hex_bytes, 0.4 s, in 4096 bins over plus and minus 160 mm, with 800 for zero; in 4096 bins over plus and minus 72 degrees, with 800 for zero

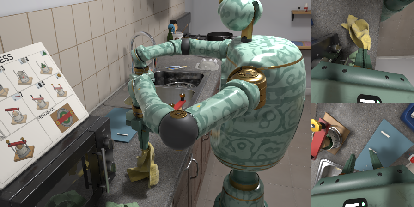R -79 540 1359, 0 100 0, -89 0 -45, 42. L -59 537 899, -2 100 -1, 83 1 -55, 2. Base. Camera 726, -1 39 92, 100 4 0

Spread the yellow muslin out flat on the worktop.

8008008008008008009D89ED7064BD8168047C7FFF800800800
